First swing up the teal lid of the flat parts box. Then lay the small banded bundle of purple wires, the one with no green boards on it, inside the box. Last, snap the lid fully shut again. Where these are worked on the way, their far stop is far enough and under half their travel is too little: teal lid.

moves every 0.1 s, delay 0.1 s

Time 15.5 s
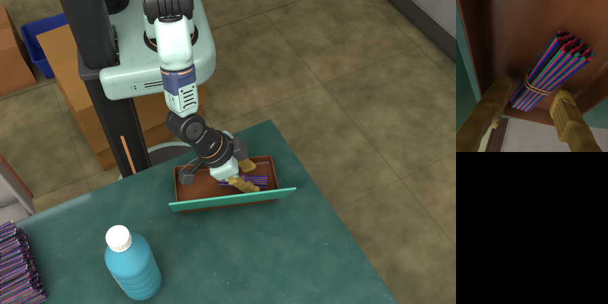C557 R512694362551586504489502599041e477600386

R499458491494496513500
R500452486492495517500
R501449481492495518500
R502452472491497521500
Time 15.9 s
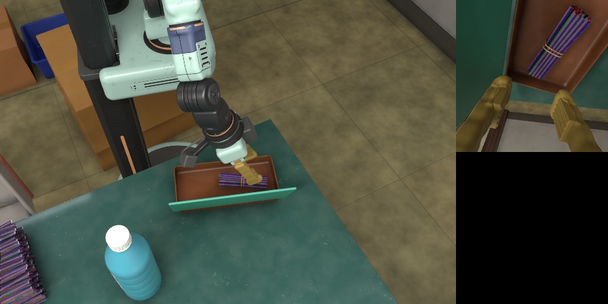C557 R512678359537593499484507598041e479590397

R502460464490499523500
R504474458490500522500
R504487457490501519500
R503497468492502515500
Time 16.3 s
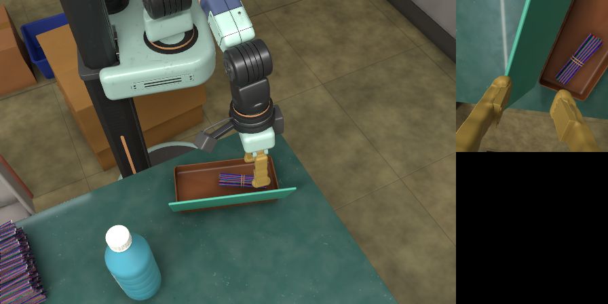C557 R513661345507599487478515596041e486592397

R501501481494503511500
R500502492496502507500
hold
hold
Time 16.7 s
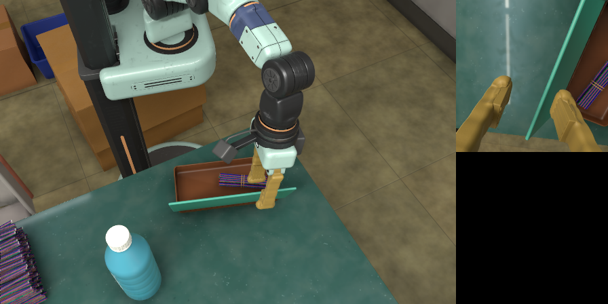C557 R514660336490597478478519596041e493601392

hold
R500507502500500500484
R500514505
R500518507
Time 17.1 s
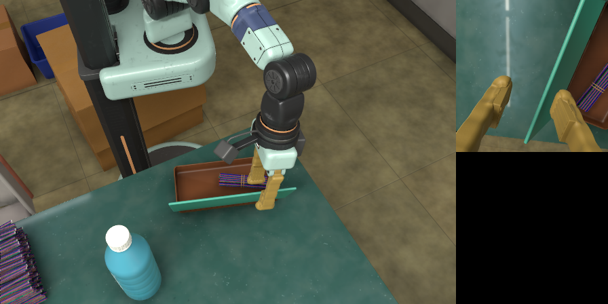C557 R514662336489597478478519596041e493601392

R499519507
R499517506
R499513507
R499505512497499501500
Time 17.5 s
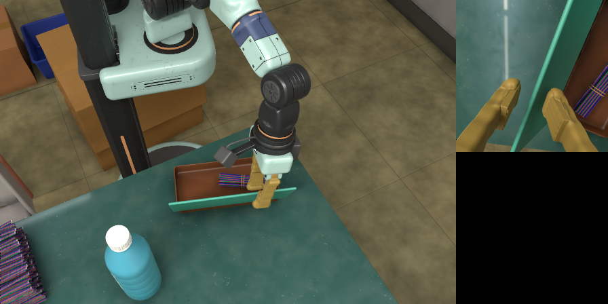C557 R513670339489597478478520596025e493599393

R497496520493499502500
R495492533489501504500
R494495544486503506500
R494506547485504505500
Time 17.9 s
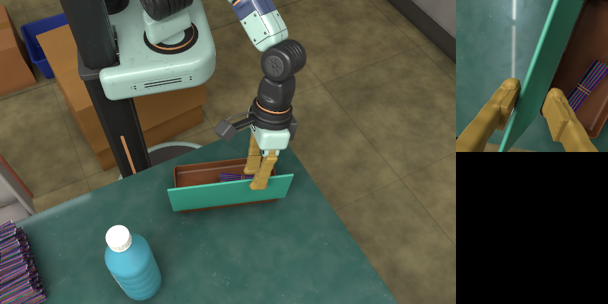C557 R512668349485593466477530593025e492591402

R494518542486505503500
R494527534488506500500
R495531528489506498500
R496533522490506497500
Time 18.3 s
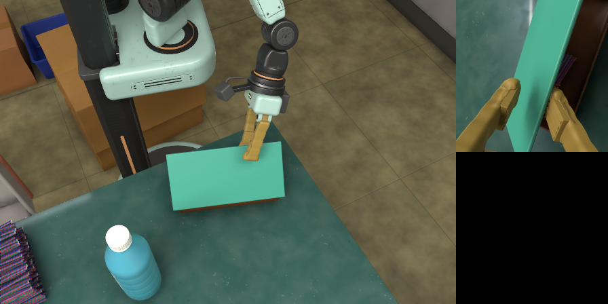C557 R510676366480583449483549586025e494587413

R497532518491505495500
R498529512493504494500
R499524506494503494500
R500519502495502495500
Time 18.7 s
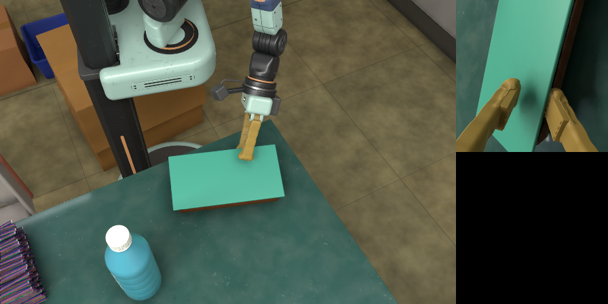C557 R508689372482577439491560579025e505594414

R500514500496501496500
R500511500
R500509500
R500506500
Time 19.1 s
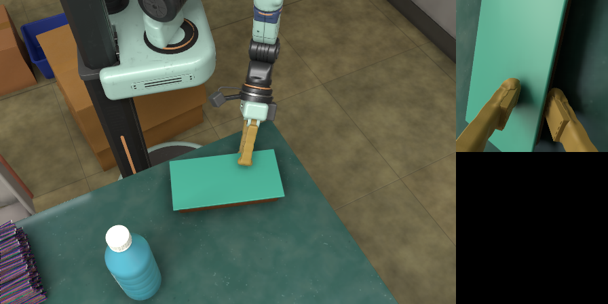C557 R508695373484575435495565576025e510600414

hold
hold
R500502500
R500499502
R498496510501500500500
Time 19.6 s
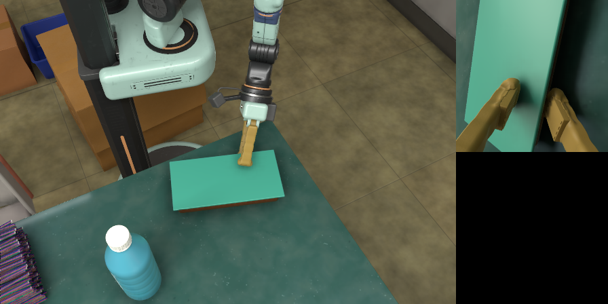C557 R508695373485574435495565576026e511601414

R497489519
R497473521
R498461518
R498461511
